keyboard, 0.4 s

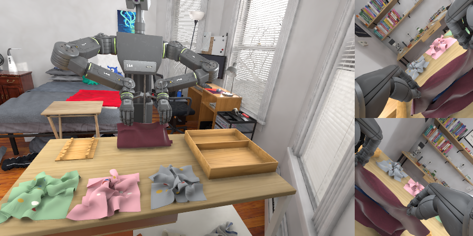R -201 362 798, 6 98 -18, 25 -19 -95, 0, tips 13 33 105, 18 43 106, 3 41 106, -11 38 102, -23 40 92. L -50 361 837, 4 98 -18, -24 19 95, 0, tips 13 -32 105, 18 -44 106, 4 -41 106, -11 -38 102, -23 -40 92. Base. Camera 499, 3 37 93, 100 -8 0

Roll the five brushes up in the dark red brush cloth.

R> a6 f4 w17 k2 L> a3 f4 w17 k2 l1
